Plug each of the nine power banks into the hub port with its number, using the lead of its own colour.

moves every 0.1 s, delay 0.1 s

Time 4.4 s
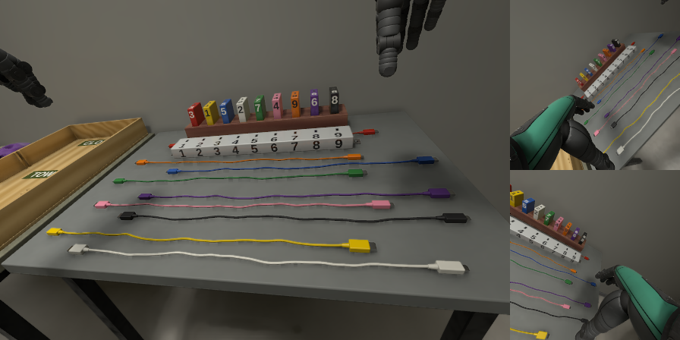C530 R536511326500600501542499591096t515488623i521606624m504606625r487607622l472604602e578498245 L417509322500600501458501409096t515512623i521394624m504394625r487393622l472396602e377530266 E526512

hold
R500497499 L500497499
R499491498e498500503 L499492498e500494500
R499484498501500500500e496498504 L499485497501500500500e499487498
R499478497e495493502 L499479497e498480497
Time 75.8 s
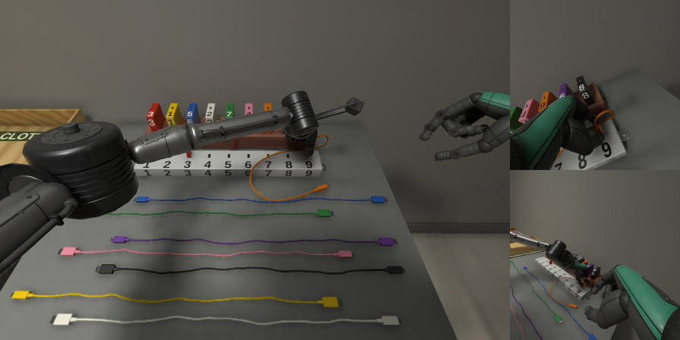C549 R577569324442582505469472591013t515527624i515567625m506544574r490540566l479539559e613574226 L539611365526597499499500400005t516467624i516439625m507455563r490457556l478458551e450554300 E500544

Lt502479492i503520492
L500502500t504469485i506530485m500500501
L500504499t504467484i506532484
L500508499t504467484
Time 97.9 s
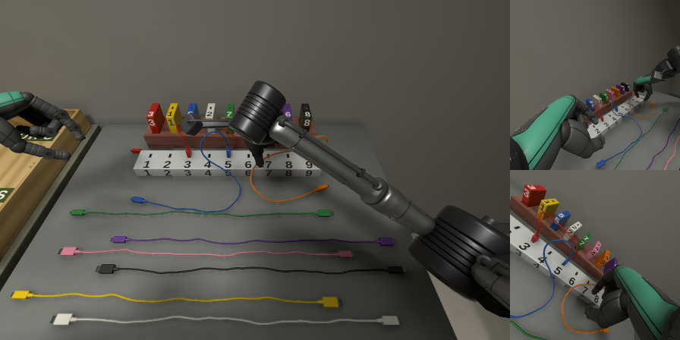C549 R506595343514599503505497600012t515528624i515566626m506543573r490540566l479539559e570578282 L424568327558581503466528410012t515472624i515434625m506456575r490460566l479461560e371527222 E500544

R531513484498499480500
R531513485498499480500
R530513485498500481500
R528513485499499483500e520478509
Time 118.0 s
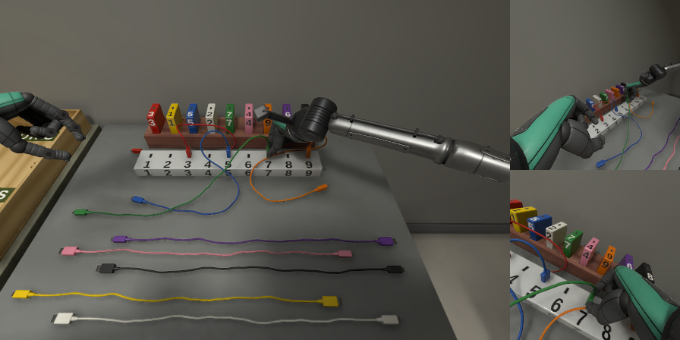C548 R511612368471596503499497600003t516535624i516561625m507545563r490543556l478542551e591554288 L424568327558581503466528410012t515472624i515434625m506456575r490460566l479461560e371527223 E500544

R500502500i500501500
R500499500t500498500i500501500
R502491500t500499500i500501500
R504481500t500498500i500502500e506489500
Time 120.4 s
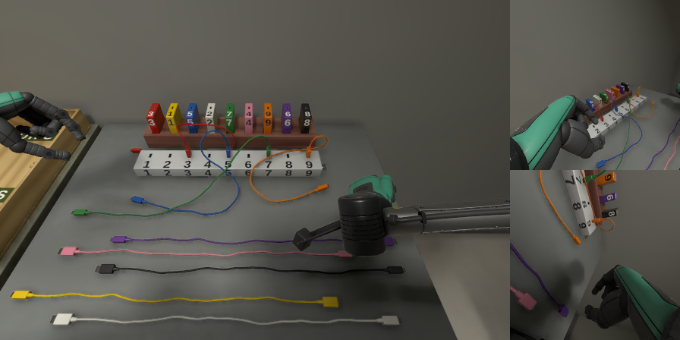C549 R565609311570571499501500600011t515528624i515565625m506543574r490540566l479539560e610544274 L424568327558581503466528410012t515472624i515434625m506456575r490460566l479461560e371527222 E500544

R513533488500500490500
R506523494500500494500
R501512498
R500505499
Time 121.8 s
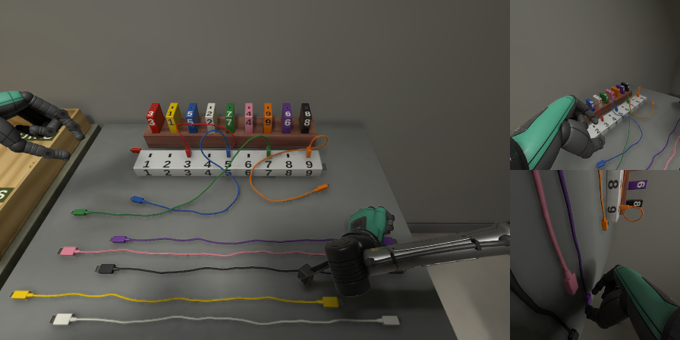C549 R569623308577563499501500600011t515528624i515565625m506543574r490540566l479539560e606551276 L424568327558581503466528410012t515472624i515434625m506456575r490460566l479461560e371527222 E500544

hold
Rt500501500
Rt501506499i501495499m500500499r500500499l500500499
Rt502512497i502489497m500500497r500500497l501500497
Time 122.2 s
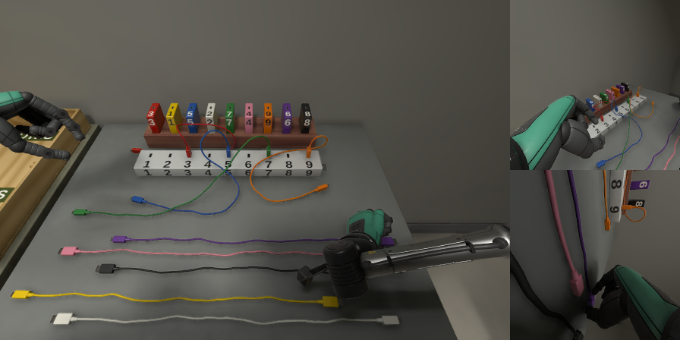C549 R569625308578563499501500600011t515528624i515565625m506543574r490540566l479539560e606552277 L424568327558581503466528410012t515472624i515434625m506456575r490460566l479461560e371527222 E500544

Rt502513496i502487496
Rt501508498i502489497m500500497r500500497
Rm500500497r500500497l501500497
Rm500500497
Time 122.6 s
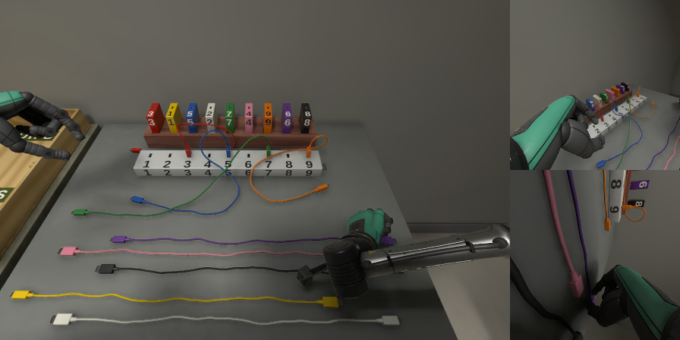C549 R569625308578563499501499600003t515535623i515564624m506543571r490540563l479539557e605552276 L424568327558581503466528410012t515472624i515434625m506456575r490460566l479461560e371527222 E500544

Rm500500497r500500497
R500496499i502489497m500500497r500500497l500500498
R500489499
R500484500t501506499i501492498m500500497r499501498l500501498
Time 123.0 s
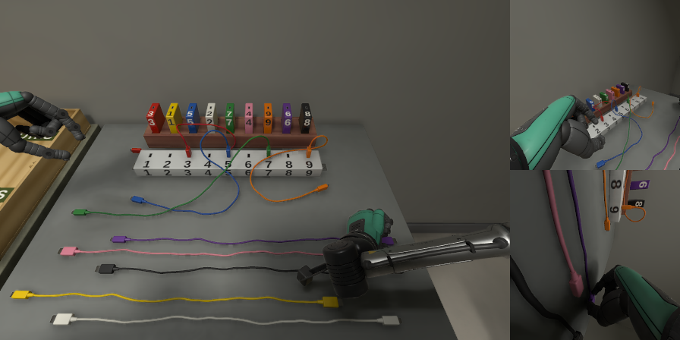C549 R569624307578563499501500600004t515534623i516563624m506543567r491540559l479539554e606552276 L424568327558581503466528410012t515472624i515434625m506456575r490460566l479461560e371527222 E500544

R500484500t500503499i500496499
R500490500t500502500i500498500m500501499r499502499
Rr500502500l500501500
Rt500504499i500497499m500501501l500501501
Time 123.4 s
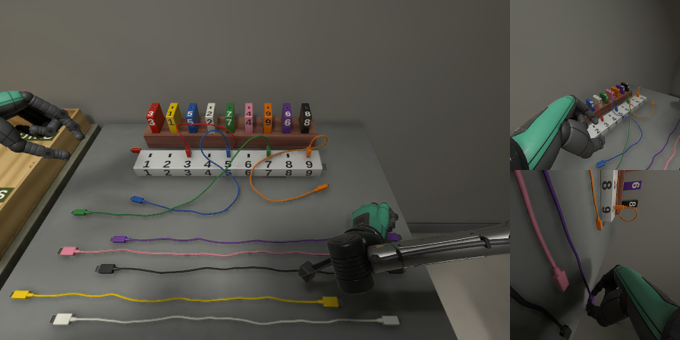C549 R569619307577563499501500600005t515532624i515563625m507544564r490541557l479540552e607549275 L424568327558581503466528410012t515472624i515434625m506456575r490460566l479461560e371527222 E500544

Ri500496499r500501501
Rt501505499i501495499m500500501
Rt501506499i501494499
Ri501493499m500500499r500500499l500500499
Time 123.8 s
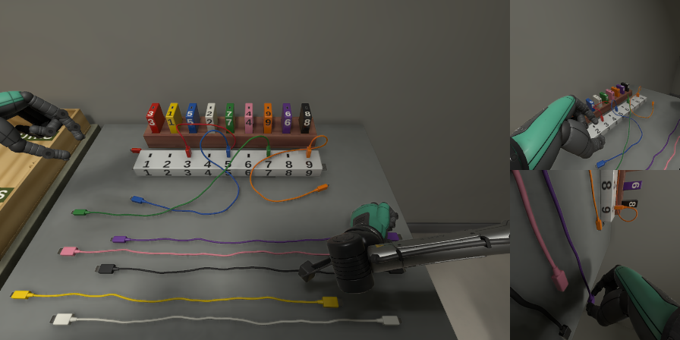C549 R569619307577563499501500600005t515533624i516563625m507544565r490542558l479541553e607549275 L424568327558581503466528410012t515472624i515434625m506456575r490460566l479461560e371527222 E500544

hold
Rt500507498i501492498
Rr500501499
hold
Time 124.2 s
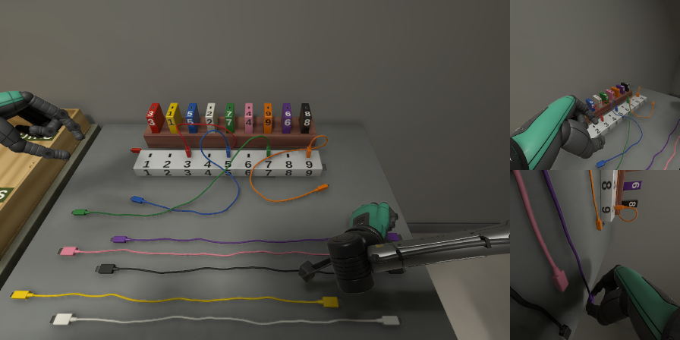C549 R569619307577563499501500600005t515533624i516562625m507544564r490542558l478541552e607549275 L424568327558581503466528410012t515472624i515434625m506456575r490460566l479461560e371527222 E500544

R500498500t501508498i501492498
R500491500i501491498m500501499l500501499
R497482502500500501500t501509498r500500499
R486475508500500506500i501491497e501487503
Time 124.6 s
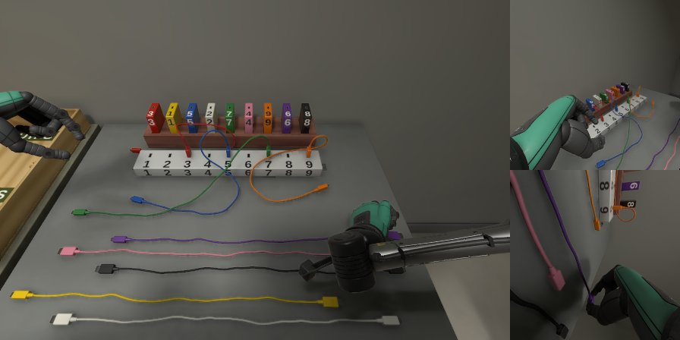C549 R569616308577563499501500600005t515533624i515562626m507545563r490543557l478542551e608549275 L424568327558581503466527410012t515472624i515434625m506456575r490460566l479461560e371527222 E500544

R473471515500500512500
R462475521500500516500
R457482524500501519500
R455486526500501520500e487497514
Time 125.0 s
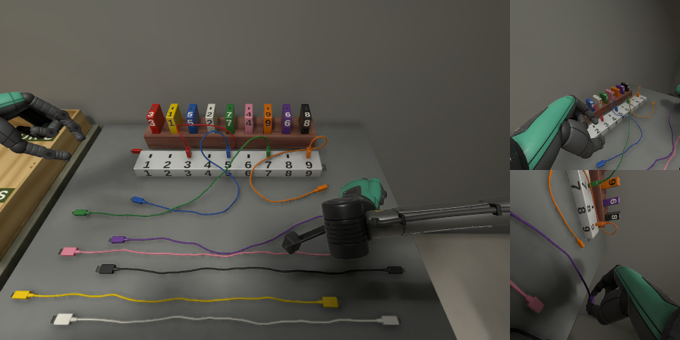C549 R556607315565576499501500600005t515533624i515562625m507545563r490543556l478542551e607545278 L424568327558581503466528410012t515472624i515434625m506456575r490460566l479461560e371527222 E500544

R456487526500500520500t501510497i501490497
R456486526500500520500t501512496i502488497
R456486525500500520500t501514495i502487496
R455487525500500520500t502515495i503484495
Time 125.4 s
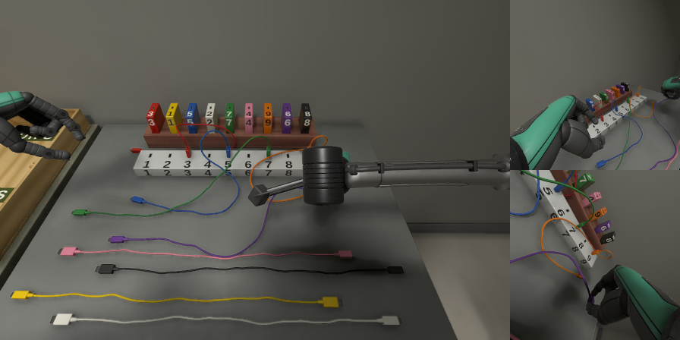C549 R535601327538593499501501600004t515534624i515562626m507545563r490543556l478542551e600544284 L424568327558581503466528410012t515472624i515434625m506456575r490460566l479461560e371527222 E500544

R456488525501500520500t502517494i503482493e486501510
R456488525501500520500t502518493i503480492e485500510
R457488526501500520500
R458494529500500520500t502519493i503481493
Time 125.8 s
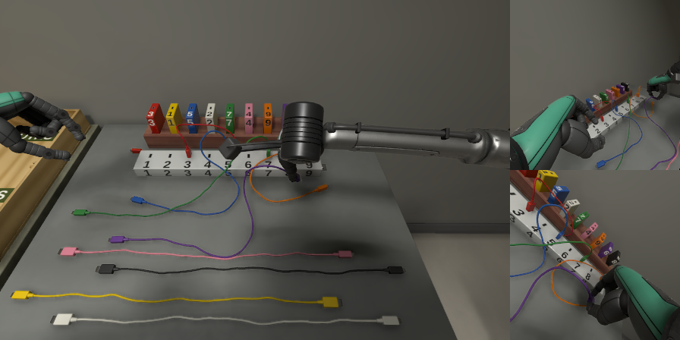C549 R515596338510599499501500600004t515534624i515561625m507545563r490543556l478542551e593545289 L424568327558581503466528410012t515472624i515434625m506456575r490460566l479461560e371527222 E500544

R461501533500500519500
R466510536500501518500
R471517539501501517500e483514504
R477522541501500515500e483514504
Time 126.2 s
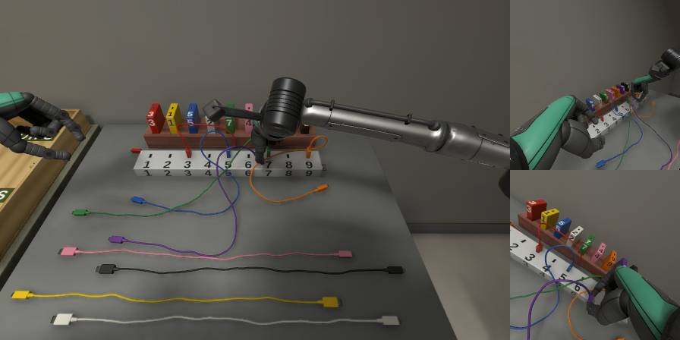C549 R501598350488599499502502600004t515534624i515561625m507545563r490543556l478542551e587549291 L424568327558581503466527410012t515472624i515434625m506456575r490460566l479461560e371527222 E500544

R482523540501500512500e482513503
R490519532501500508500
R496511522502500504500
R501507511
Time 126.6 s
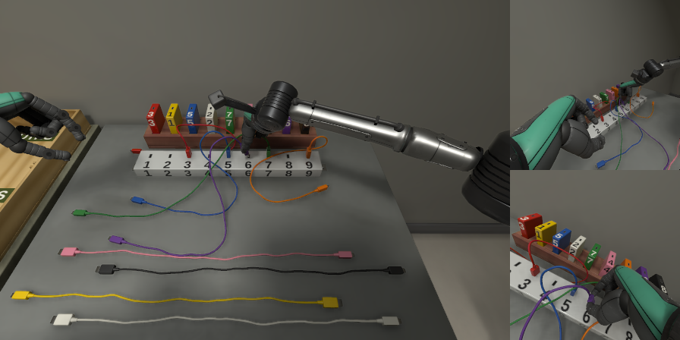C549 R494606366473596499501501600004t515534624i515561625m507545563r490543556l478542551e579555293 L424568327558581503466527410012t515472624i515434625m506456575r490460566l479461560e371527222 E500544

R501503505501501501500t502516495i503483494
Rt501510497i502489497m500500499
Rt501508498i502491498
hold
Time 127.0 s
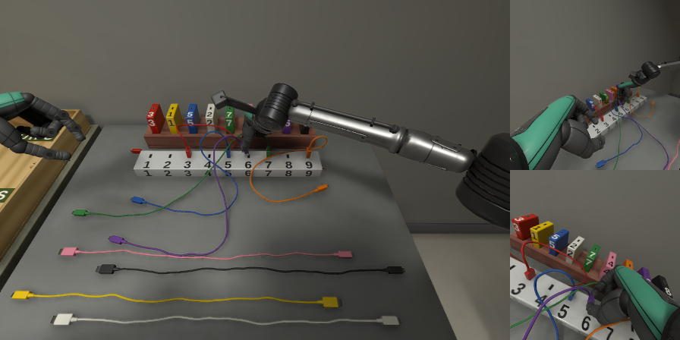C549 R494607367472596500502500600005t515534624i516562625m507545563r490543556l478542551e578555293 L424568327558581503466528410012t515472624i515434625m506456575r490460566l479461560e371527222 E500544

Ri501490497
Rt501510498
hold
hold
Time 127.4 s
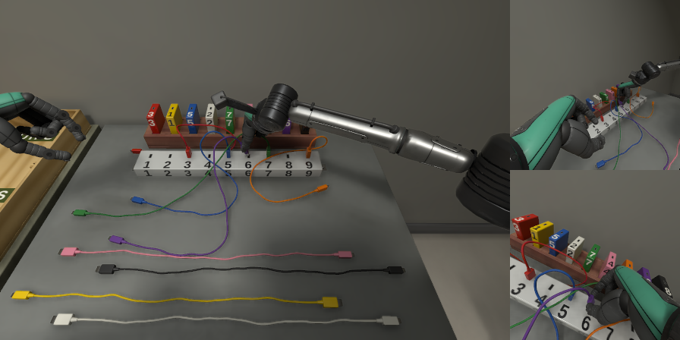C549 R494607367472596500502500600005t515533625i515561626m507545562r490543556l478542551e578555293 L424568327558581503466528410012t515472624i515434625m506456575r490460566l479461560e371527222 E500544

hold
R500503500501502500500
R500506500502503500500
R499507500
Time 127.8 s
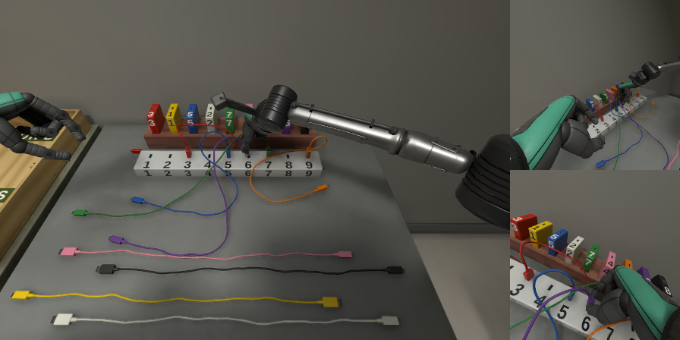C549 R494607367472596502504499600005t515533625i515561626m507545562r490543556l478542551e578556293 L424568327558581503466528410012t515472624i515434625m506456575r490460566l479461560e371527222 E500544

R500506500500501500500
R501504500
R502502500
R505501500t501511497i502489497
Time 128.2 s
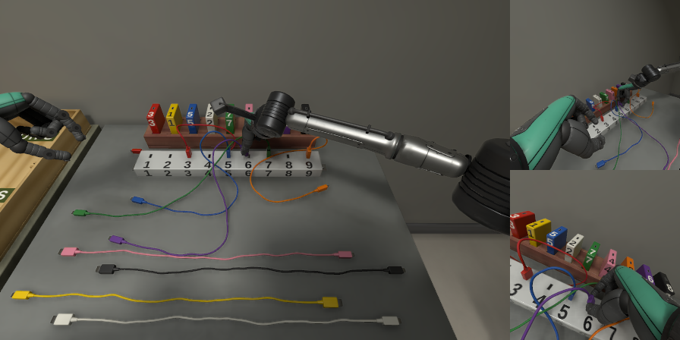C549 R494609368472596503505499600005t515533625i515561626m507545562r490543556l478542551e577557293 L424568327558581503466528410012t515472624i515434625m506456575r490460566l479461560e371527222 E500544

R506501500t501513496i502487496
R507501500499501499500t501515495i502485495
R507501500t502517494i503483494
R508501500499500500500t501519493i503481493
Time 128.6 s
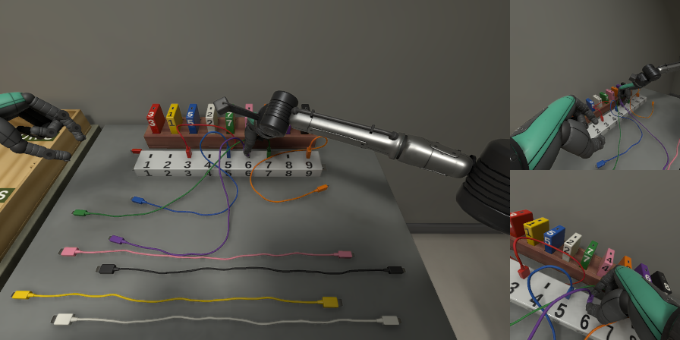C549 R496609368473596502505499600004t515533625i515561626m507545562r490543556l478542551e579557293 L424568327558581503466528410012t515472624i515434625m506456575r490460566l479461560e371527222 E500544

R508501500499500500500t502521492i504480492
hold
R502502500
R501503500
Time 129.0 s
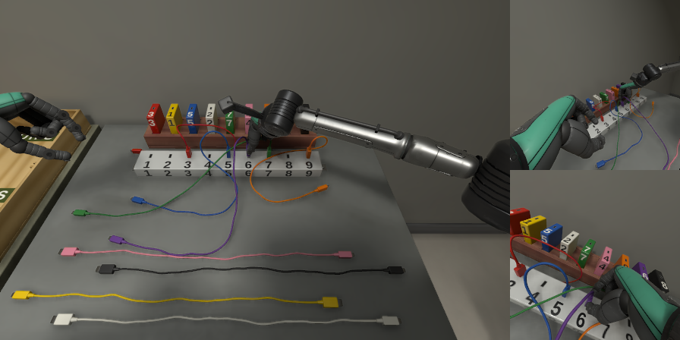C549 R498609367472596502505500600004t515534624i518561626m507545562r490543556l478542551e580557292 L424568327558581503466528410012t515472624i515434625m506456575r490460566l479461560e371527222 E500544

hold
hold
hold
R502504500t503529488i502471487m500500501
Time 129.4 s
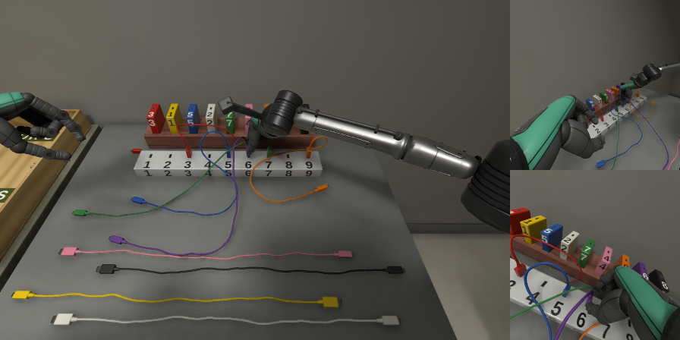C549 R498609368472596502505500600004t515534624i519561626m507545562r490543556l478542551e580557292 L424568327558581503466528410012t515472624i515434625m506456575r490460566l479461560e371527222 E500544

R503506500t504535483i504466482
R503509500i504465482
R503513500
R502514500t504535483
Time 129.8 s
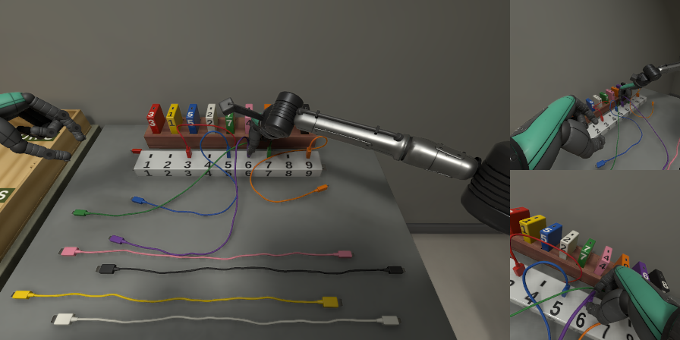C548 R498610368472596502505499600003t515535624i516561625m507545563r490543556l478542551e580557292 L424568327558581503466528410012t515472624i515434625m506456575r490460566l479461560e371528222 E500544

R502515499
R502513499
hold
hold
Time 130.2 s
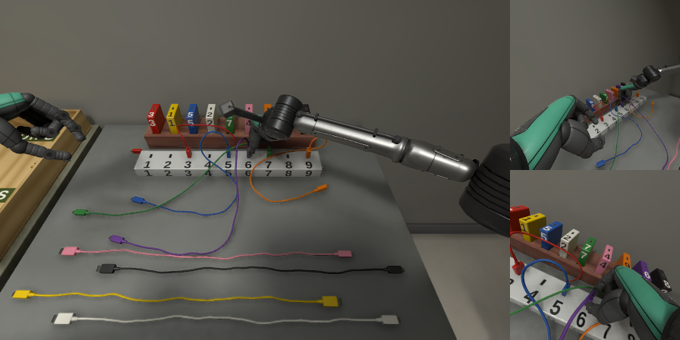C548 R498611368472596502505499600003t516534624i516560626m507545563r490543556l478542551e580558292 L424568327558581503466528410012t515472624i515434625m506456575r490460566l479461560e371528223 E500544

hold
hold
hold
hold
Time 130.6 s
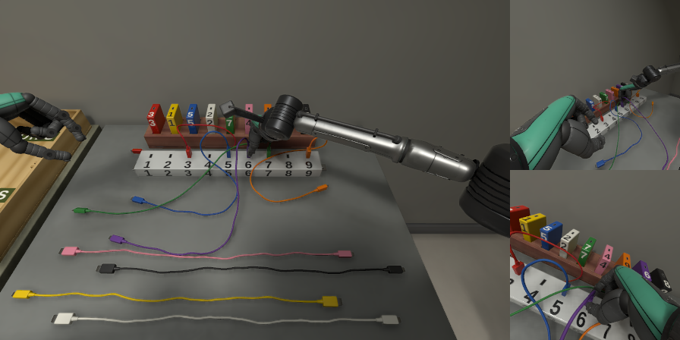C548 R498611368472596502505499600003t516534624i516560626m507545563r490543556l478542551e580558292 L424568327558581503466528410012t515472624i515434625m506456575r490460566l479461560e371528223 E500544

hold
hold
R502508500t504534484i506467483
R501504500t502521492i503479491m500500502r500499502l500499501e500497502
R501502500t500503498i500496498m500500505r500499504l500499504
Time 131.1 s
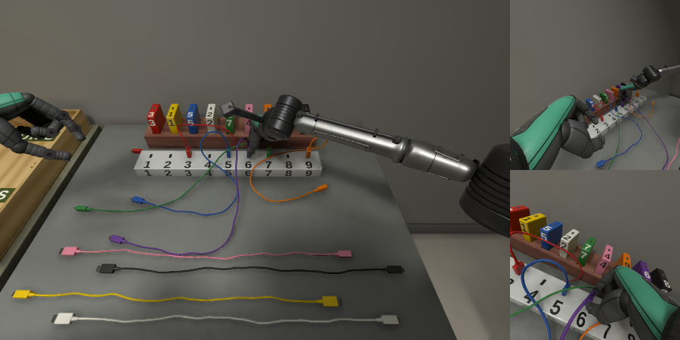C548 R498611368472596502505499600003t515534624i516560626m507545563r490543556l478542551e580558292 L424568327558581503466528410012t515472624i515434625m506456575r490460566l479461560e371528223 E500544

R501499500t500494500i499506500m499499510r500498506l500498505
R503491500t500493500i499507500l501498507
R504481500t500494500i499506500l501498506
R508466500t500497500i500502500m500500502r500500502
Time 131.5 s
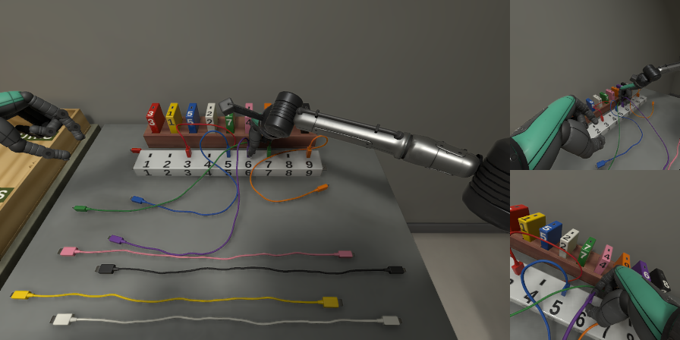C549 R499609367473596501505500600011t515528624i515566625m506544573r490541562l479539558e581555292 L424568327558581503466527410012t515472624i515434625m506456575r490460566l479461560e371527222 E500544

R511455497r500500502
R516451489500498501500t500501500i500499500r500500502e524479495
R520456478501497503500m500500501r500500502l500500499e533482488
R524466467502495504500e541488479
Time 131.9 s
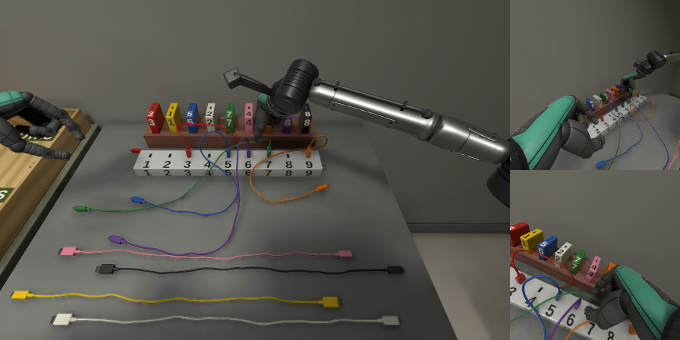C549 R503593365472596502505500600014t515527624i515567625m506544574r490540564l479539560e587550291 L424568327558581503466528410012t515472624i515434625m506456575r490460566l479461560e371527222 E500544

R528476459503494505500e545493470
R533482458503493505500e549493462
R539484462503492506500
R546488469503491506500
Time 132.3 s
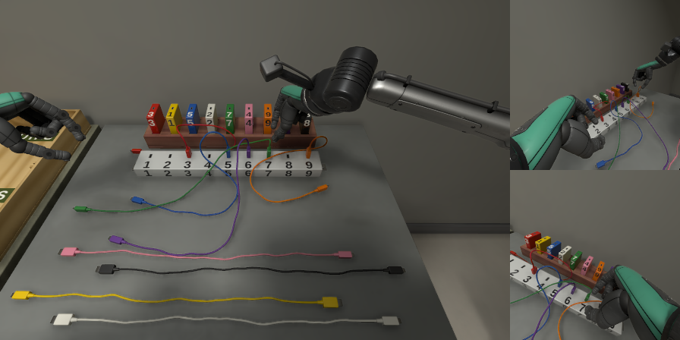C549 R514582351466594504497495600013t515527624i515566625m506544574r490540566l479539559e604546280 L424568327558581503466528410012t515472624i515434625m506456575r490460566l479461560e371527222 E500544

R551489476503492506500
R553490480504492506500
R554491482504492507500
R554491482503492507500
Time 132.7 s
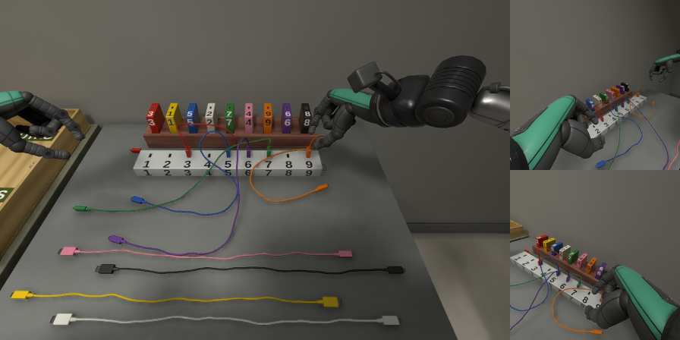C549 R536576338457590506485487598013t515527624i515566625m506544574r490540566l479539559e624538250 L424568327558581503466528410012t515472624i515434625m506456575r490460566l479461560e371527222 E500544

R554490483503492506500
R555490484504492506500
R555491484504492506500
R554491485504493506500
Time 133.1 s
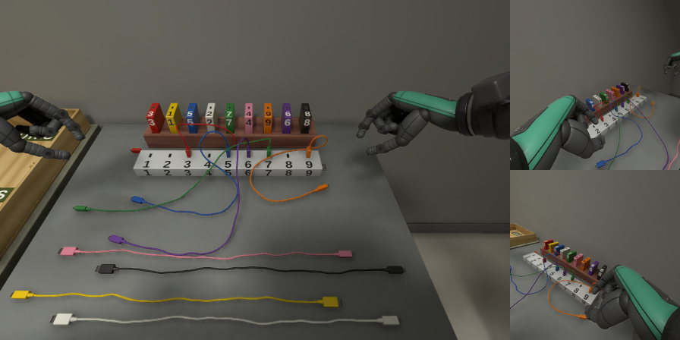C549 R558572331450586505476480595013t515527624i515566625m506544574r490541566l479539559e628529228 L424568327558581503466528410012t515472624i515434625m506456575r490460566l479461560e371527222 E500544

R550491485504493506500
R538492489503494505500
R525494492502496504500
R512498496501498502500
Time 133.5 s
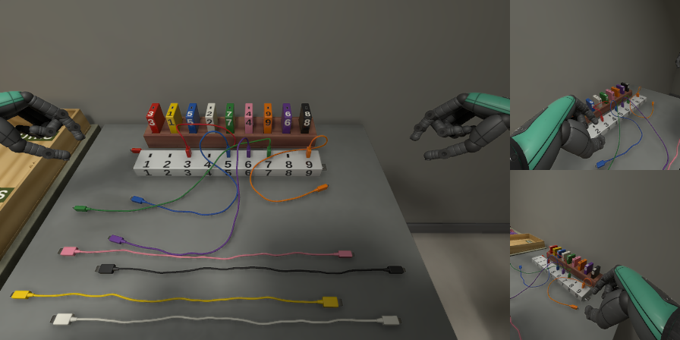C549 R575569325444583505470474592013t515527624i515566625m506544574r490541566l479539559e627526220 L424568327558581503466528410012t515472624i515434625m506456575r490460566l479461560e371527222 E500544

hold
R500500500
hold
R500500500 B499501500
